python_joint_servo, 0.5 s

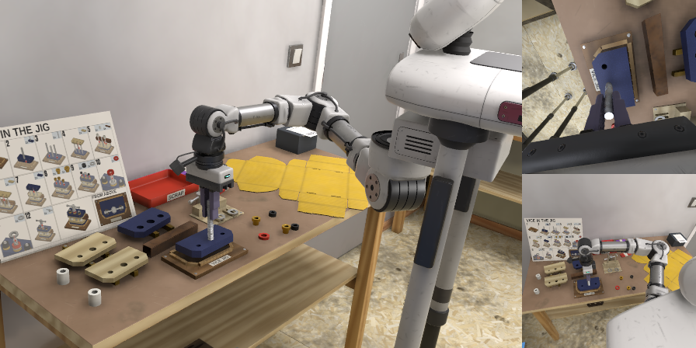R joints 42 99 -82 118 -74 94 -3, 628 128 941, -7 -2 -100, 98 -17 -7, 14. Torso joints 599. Base. Camera -57 1175 1547, 44 -82 -37, -86 -50 9
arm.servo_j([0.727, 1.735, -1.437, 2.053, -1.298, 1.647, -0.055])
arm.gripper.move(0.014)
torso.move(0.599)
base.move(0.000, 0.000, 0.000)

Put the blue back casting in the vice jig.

arm.servo_j([0.726, 1.730, -1.451, 2.055, -1.309, 1.640, -0.041])
arm.gripper.move(0.000)
